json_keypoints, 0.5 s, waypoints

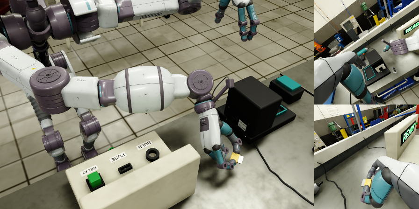R 972 331 51, 59 44 -68, 52 -85 -10, 12, tips 24 34 133, 26 79 135, 8 54 84. L 653 548 282, 0 0 -100, -100 0 0, 119, tips 21 14 152, 30 -130 154, 6 -130 154. Camera 1287 -132 743, -63 38 -68, 52 86 0
{"right": {"points": [901.5, 278.8, 133.2, 963.5, 344.5, 52.7, 980.0, 317.5, 49.6], "thumb": [24.4, 34.5, 133.5], "index": [26.1, 79.3, 135.5], "middle": [8.5, 54.2, 84.4]}, "left": {"points": [653.2, 548.1, 402.2, 583.7, 547.9, 282.2, 722.7, 548.1, 282.2], "thumb": [21.5, 13.7, 151.9], "index": [29.9, -129.7, 153.6], "middle": [5.8, -130.2, 154.5]}}

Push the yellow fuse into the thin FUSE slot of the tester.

{"right": {"points": [862.1, 261.3, 163.4, 932.4, 320.9, 85.9, 937.4, 302.7, 79.1], "thumb": [25.4, 37.0, 132.5], "index": [27.0, 74.8, 134.0], "middle": [8.5, 55.2, 82.9]}, "left": {"points": [653.3, 548.1, 402.1, 583.8, 548.0, 282.1, 722.8, 548.2, 282.0]}}
